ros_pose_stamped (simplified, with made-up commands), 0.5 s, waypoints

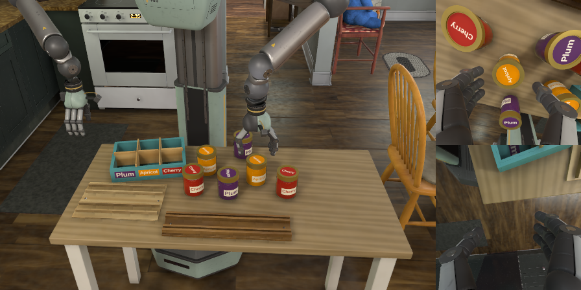R 396 -267 937, 1 0 -100, 97 25 1, 91, tips 0 -55 145, 23 54 146, 0 53 147, -23 54 147. L 340 399 938, -2 3 -100, 46 -89 -4, 86, tips 0 53 145, 23 -51 147, 0 -51 146, -23 -51 146. Base. Camera 1441 691 1703, -78 -31 -55, -36 93 -2
right_pose: {position: {x: 0.3962, y: -0.2669, z: 0.9374}, orientation: {x: 0.611, y: 0.792, z: 0.003, w: 0.002}}
right_gripper: {position: 0.0906}
right_thumb: {thumb_x: 0.0000, thumb_y: -0.0552, thumb_z: 0.1452}
right_index: {index_x: 0.0230, index_y: 0.0536, index_z: 0.1464}
right_middle: {middle_x: 0.0000, middle_y: 0.0531, middle_z: 0.1467}
right_ring: {ring_x: -0.0230, ring_y: 0.0536, ring_z: 0.1468}
left_pose: {position: {x: 0.3397, y: 0.3994, z: 0.9385}, orientation: {x: -0.971, y: -0.237, z: 0.006, w: 0.018}}
left_gripper: {position: 0.0864}
left_thumb: {thumb_x: 0.0000, thumb_y: 0.0529, thumb_z: 0.1449}
left_index: {index_x: 0.0230, index_y: -0.0508, index_z: 0.1466}
left_middle: {middle_x: 0.0000, middle_y: -0.0511, middle_z: 0.1464}
left_ring: {ring_x: -0.0230, ring_y: -0.0510, ring_z: 0.1465}
base: {forward: 0.0000, left: 0.0000, turn_left: 0.000}

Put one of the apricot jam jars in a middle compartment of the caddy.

right_pose: {position: {x: 0.3964, y: -0.2668, z: 0.9373}, orientation: {x: 0.611, y: 0.792, z: 0.004, w: 0.002}}
right_gripper: {position: 0.0916}
right_thumb: {thumb_x: 0.0000, thumb_y: -0.0554, thumb_z: 0.1452}
right_index: {index_x: 0.0230, index_y: 0.0539, index_z: 0.1464}
right_middle: {middle_x: 0.0000, middle_y: 0.0534, middle_z: 0.1467}
right_ring: {ring_x: -0.0230, ring_y: 0.0539, ring_z: 0.1468}
left_pose: {position: {x: 0.3402, y: 0.4014, z: 0.9117}, orientation: {x: -0.971, y: -0.238, z: 0.006, w: 0.018}}
left_gripper: {position: 0.0855}
left_thumb: {thumb_x: 0.0000, thumb_y: 0.0515, thumb_z: 0.1449}
left_index: {index_x: 0.0230, index_y: -0.0500, index_z: 0.1466}
left_middle: {middle_x: 0.0000, middle_y: -0.0502, middle_z: 0.1464}
left_ring: {ring_x: -0.0230, ring_y: -0.0505, ring_z: 0.1467}
base: {forward: -0.0001, left: -0.0001, turn_left: 0.000}
